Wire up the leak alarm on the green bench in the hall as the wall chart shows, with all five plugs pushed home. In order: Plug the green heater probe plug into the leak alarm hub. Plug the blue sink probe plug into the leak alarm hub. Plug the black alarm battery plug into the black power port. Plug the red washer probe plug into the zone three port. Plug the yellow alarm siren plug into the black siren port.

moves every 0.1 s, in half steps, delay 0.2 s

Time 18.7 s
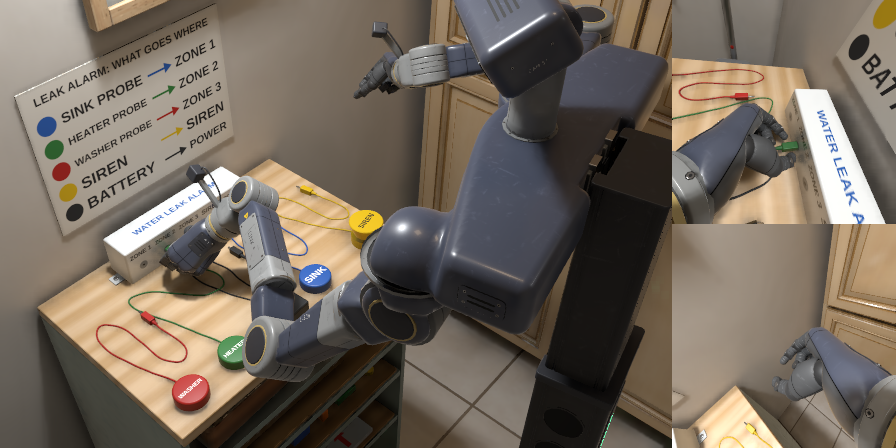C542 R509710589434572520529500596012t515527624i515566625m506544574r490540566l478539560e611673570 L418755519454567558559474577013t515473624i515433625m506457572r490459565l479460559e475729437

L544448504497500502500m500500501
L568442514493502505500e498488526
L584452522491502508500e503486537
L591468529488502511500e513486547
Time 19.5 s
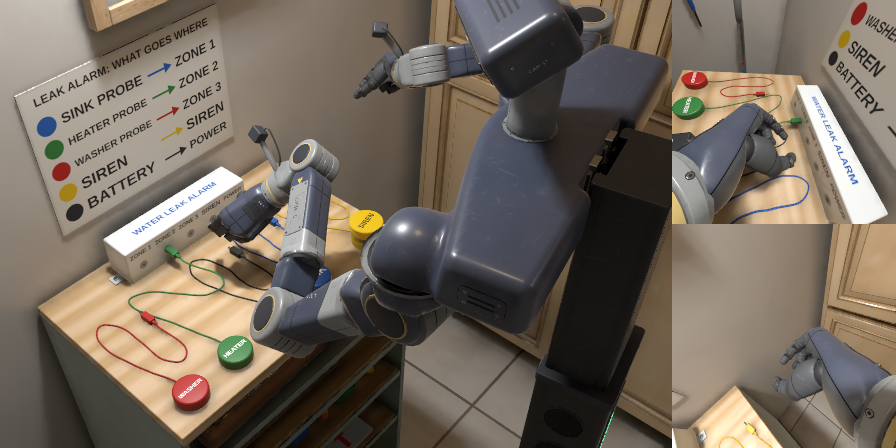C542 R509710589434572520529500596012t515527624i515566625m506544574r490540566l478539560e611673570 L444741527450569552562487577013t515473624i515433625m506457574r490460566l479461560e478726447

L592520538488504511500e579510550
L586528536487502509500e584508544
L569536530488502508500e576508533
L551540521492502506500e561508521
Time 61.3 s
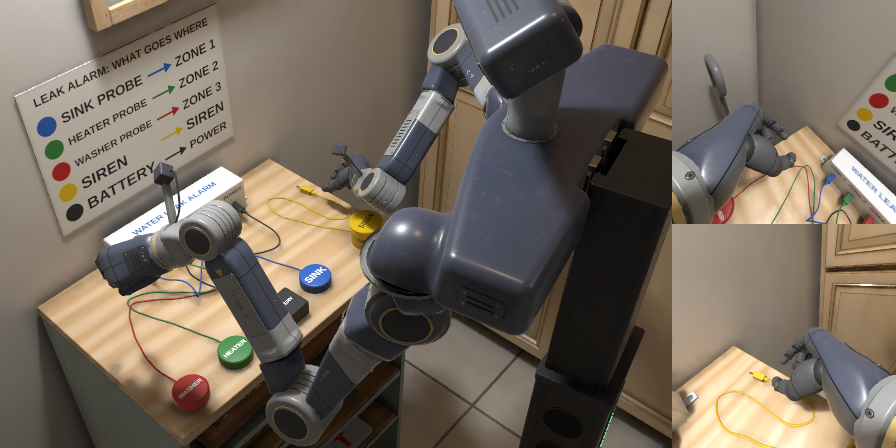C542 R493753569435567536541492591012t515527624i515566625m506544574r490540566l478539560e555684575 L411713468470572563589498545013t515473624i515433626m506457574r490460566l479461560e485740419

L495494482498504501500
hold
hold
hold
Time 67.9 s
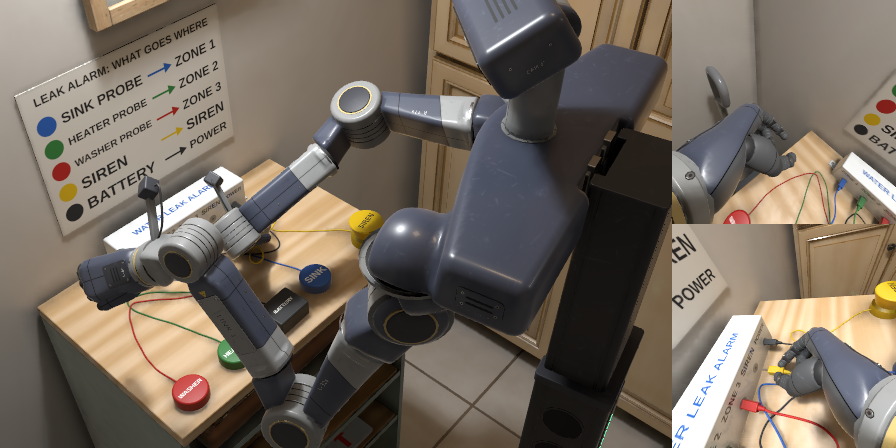C542 R443755536443569545572514568001t515535624i516557625m507545563r490543556l478542551e509688533 L408710461473572564592500539013t515473624i515433626m506457574r490460566l479461560e483739415

hold
hold
R497500507500498500500
R494500512502494499500
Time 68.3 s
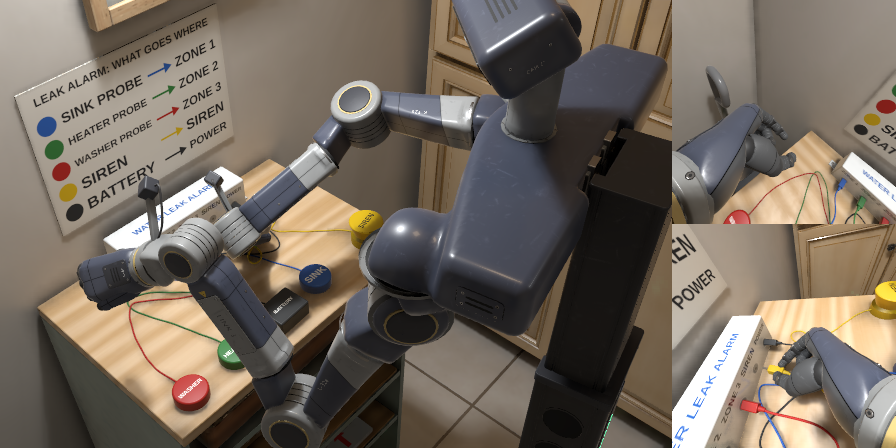C542 R443755536443569545572514568001t517535624i516557625m507545563r490543556l478542551e509688533 L408710461473572564592500539013t515473624i515433626m506457574r490460566l479461560e483739415

R495500513
R495498511
R496498508
R495498503499498503500
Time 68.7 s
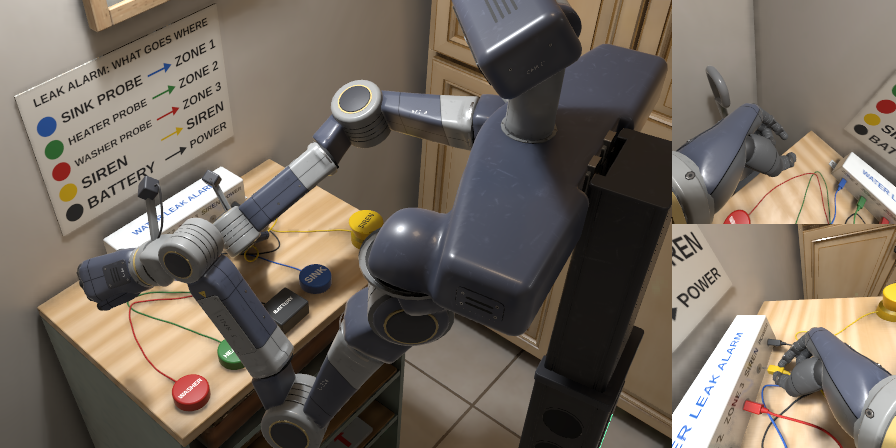C542 R442756538442569544570513570001t517535624i516557625m507545563r490543556l478542551e509688533 L408710461473572564592500539013t515473624i515433626m506457574r490460566l479461560e483739415

R493500505499496503500
R491500508501494502500
R491500511501494502500t502521492
R489500512501494502500
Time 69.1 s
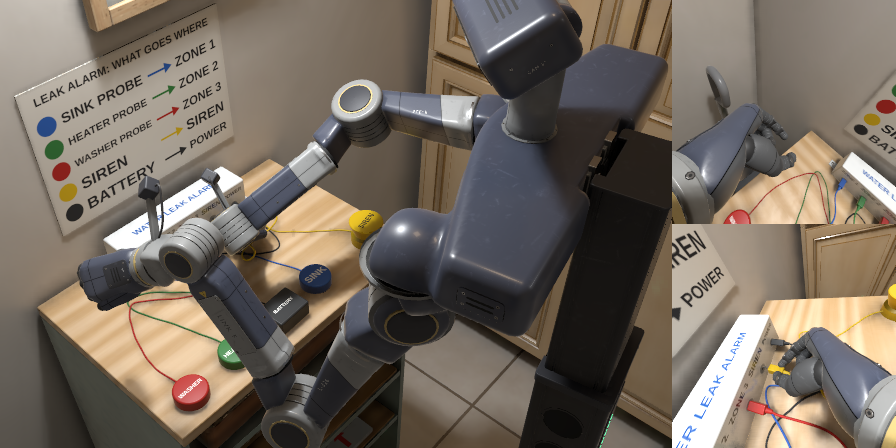C542 R440756538441568543569514571001t517535624i516557625m507545563r490543556l478542551e509688534 L409710460473572564592500539013t515473624i515433626m506457574r490460566l479461560e483739415

R489500512
hold
hold
hold
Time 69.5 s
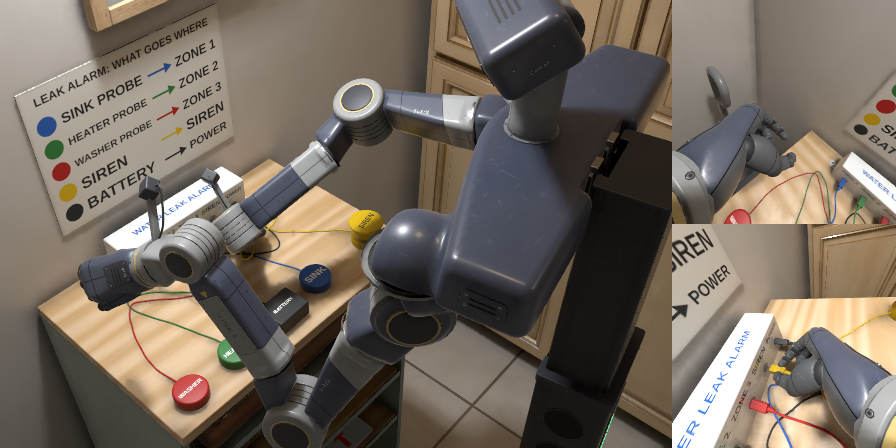C542 R439756539439568542566514574001t516536624i516558625m507545563r490543556l478542551e510688534 L409710460473572564592500539013t515473624i515433626m506457574r490460566l479461560e483739415

hold
hold
hold
R497498502t503524490i504475488
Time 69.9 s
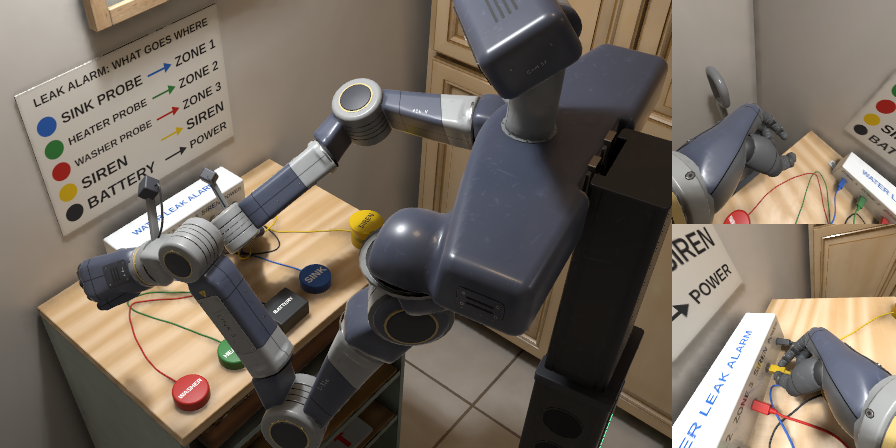C542 R439756540439568542566514574000t516536624i516558625m507545563r490543556l478542551e510688534 L409710461473572564592500539013t515473624i515433626m506457574r490460566l479461560e483739415

R492498506t505534482i507465480l500500501
R490498507t505536481i507464478
R486498507t506537480i507462477
R486502507l501500500
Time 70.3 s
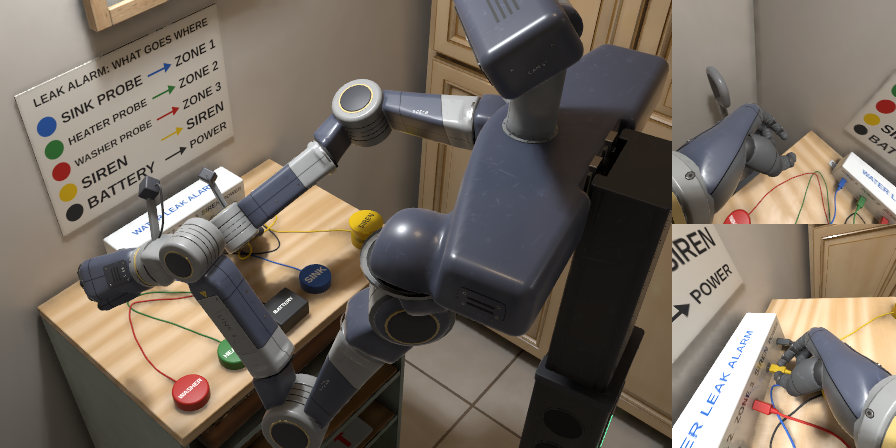C542 R438756540440568542566514574000t515537623i517558625m507545563r490543556l478542551e509688534 L409710461473572564592500539013t515473624i515433626m506457574r490460566l479461560e483739415

R484502509
R484498509
R485494510
R484498509
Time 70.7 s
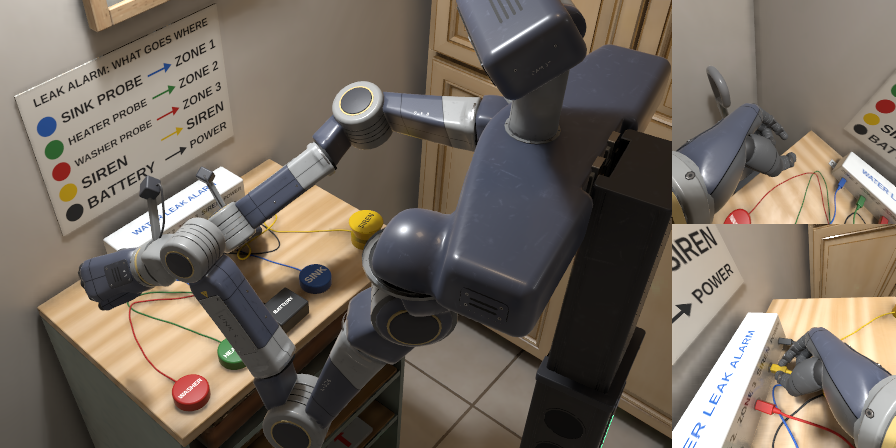C542 R437756540440568542567513573000t514538623i516559625m507545563r490543556l478542551e509688532 L409710460473572564592500539013t515473624i515433626m506457574r490460566l479461560e483739415

R485504506
R485500506
R484496509
hold
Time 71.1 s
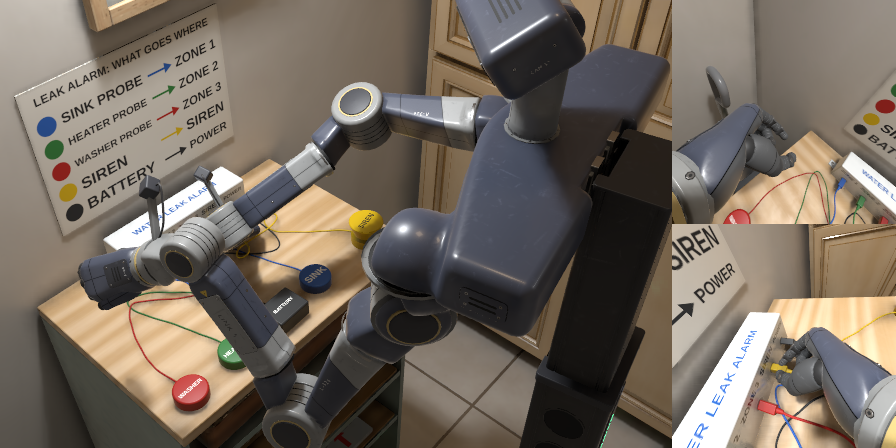C542 R437756541440568542567513573000t514539623i515560626m507545563r490543556l478542551e509688532 L409710461473572564592500539013t515473624i515433626m506457574r490460566l479461560e483739415

hold
hold
hold
R499498506
R508500504t506526487i507467484
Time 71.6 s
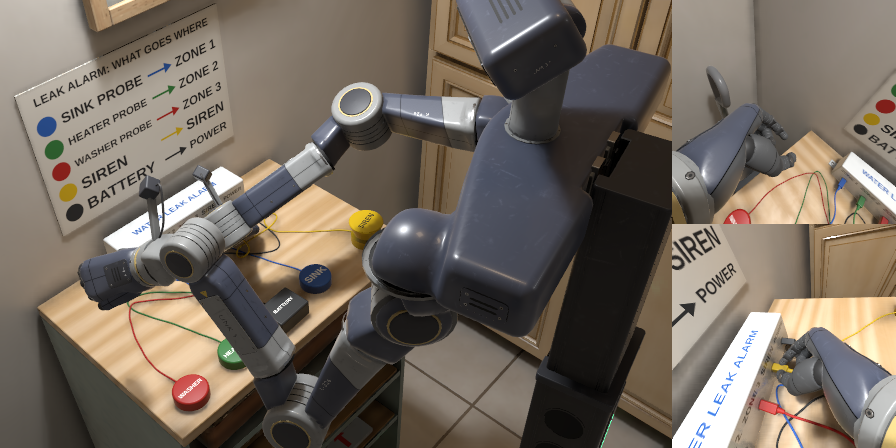C542 R436756541440568542567513573000t512540622i515561626m507545563r490543556l478542551e509688532 L409710461473572564592500539013t515473624i515433626m506457574r490460566l479461560e483739415

R508500504t501510497i502488497
Rt499500500i500501500
Rt499499499i499503500
Rt500498499i500504500
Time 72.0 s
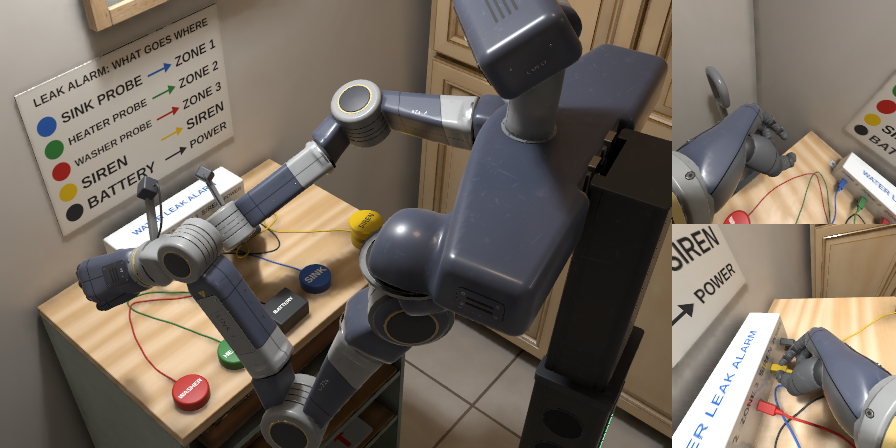C542 R437756541439568542566514574000t513539623i515560626m507545563r490543556l478542551e509688534 L408710461473572564592500539013t515473624i515433626m506457574r490460566l479461560e483739415

Rt500498499i500505500
Rt502492501m500499505r500498503l501498503
Rt503491502i500502500m500499504r500496505l500499503
R504498499m500499508r500499505l500499504
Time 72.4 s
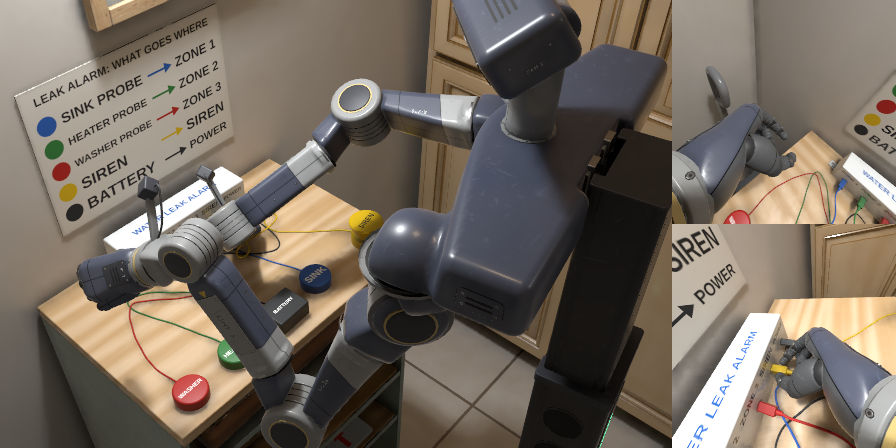C542 R437756541439568542566514574004t512535623i515565626m507545563r490543556l478542551e509688534 L408710461473572564592500539013t515473624i515433626m506457574r490460566l479461560e483739415

Rt501497501r500499503l500499502
Rr500500502l501498504
Rm500500502r500500502
Rm500500502r500500502l501499503
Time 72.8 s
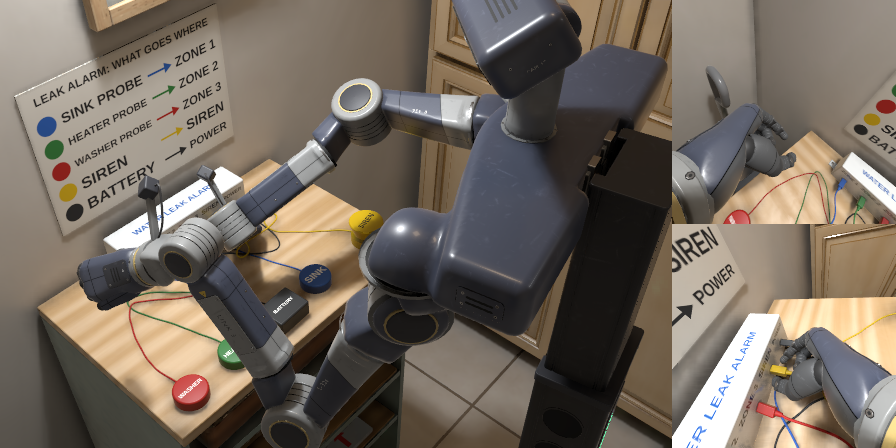C542 R437756541439568542566514574013t515527624i515567626m507543570r490541561l478541555e509688534 L408710461473572564592500539013t515473624i515433626m506457574r490460566l479461560e483739415

Rr500500502
Rm499500502r500500502l500500502
R504496499r500500502
R508480497r500500502
R513462494
R525442490502494496500
